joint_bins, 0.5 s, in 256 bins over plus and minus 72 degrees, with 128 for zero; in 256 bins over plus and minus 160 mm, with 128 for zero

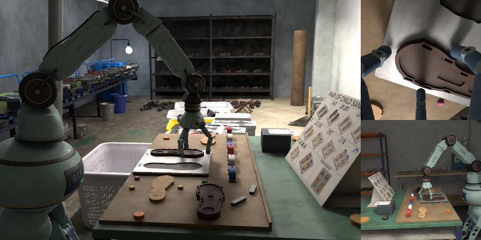R joints -20 37 101 -2 37 -156, 469 177 904, -2 1 -100, -100 5 2, 101, tips 0 -58 147, 51 29 147, -50 29 147. Torso joints 309. Base. Camera 593 -1130 1299, -12 97 -21, 99 12 -1

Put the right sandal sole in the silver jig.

128 127 128 128 129 128 181 128 128 128 128 128 128 128 128 128 128 128 128 128
